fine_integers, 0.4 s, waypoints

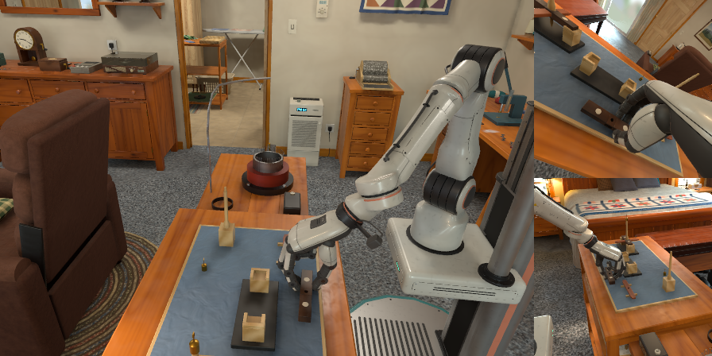R 464 320 875, 0 1 -100, 100 -2 0, 23, tips 22 43 176, 34 88 178, 9 88 178, -14 58 84, -30 58 76. Camera 497 995 1508, 9 -88 -47, -99 -11 2
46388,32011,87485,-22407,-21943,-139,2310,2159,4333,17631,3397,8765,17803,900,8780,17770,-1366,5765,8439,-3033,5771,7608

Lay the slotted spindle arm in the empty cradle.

46366,31890,87604,-22404,-21942,-138,822,2259,5835,17230,3280,8103,17608,861,8050,17529,-1369,5856,8104,-3043,5897,7284
